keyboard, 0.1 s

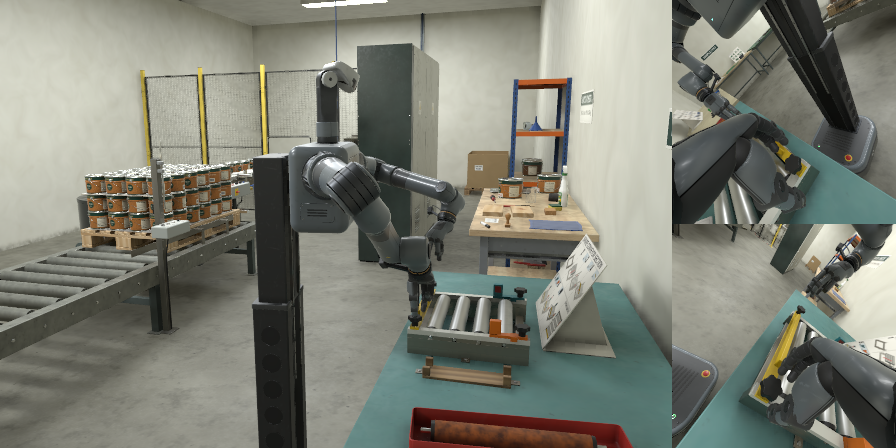R 221 533 1481, 0 100 -2, 35 2 94, 43, tips 17 17 124, 26 77 125, 6 77 125, -13 40 66. L 329 486 1854, 1 100 -1, 64 0 77, 68, tips 17 -5 124, 27 -89 125, 6 -89 125, -13 -40 66. Base. Camera 666, 0 19 98, 100 1 0

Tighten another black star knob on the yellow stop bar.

R> d2 r5 s4 q5 x1 L> d4 r10 w10 z2
